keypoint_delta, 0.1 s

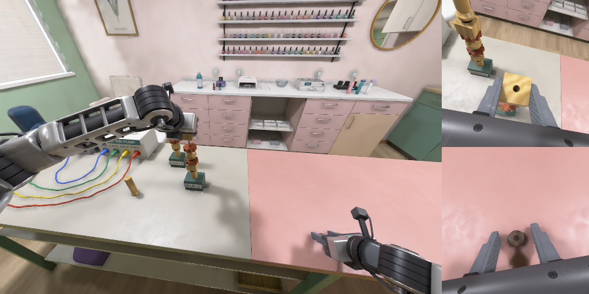R 331 508 220, -4 79 61, 100 0 7, 46. L -113 247 433, 8 69 71, 99 0 -12, 37. Base. Head 6 36. Camera 524, 0 58 81, 100 0 0

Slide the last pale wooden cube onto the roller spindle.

R500500500 L494497504500503494520508492 B500500500
